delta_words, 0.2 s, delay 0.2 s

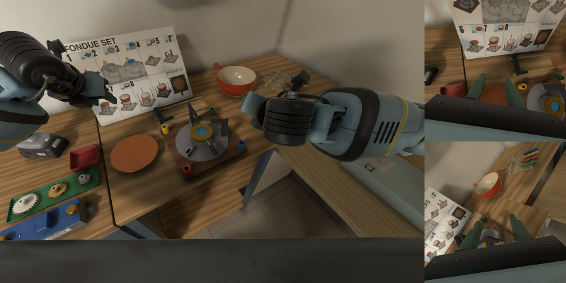R 123 299 378, -1 52 85, 92 35 -20, 59. L -323 304 406, -5 82 57, 99 -2 12, 43. Base. Camera 494, 0 77 63, 100 0 0

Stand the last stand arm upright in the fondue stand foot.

R right 80 up 36 away 14 tipnear 9 cw 7 tipleft 12 L right 67 down 48 away 39 tipnear 3 ccw 10 tipright 1 close 3 B500500500
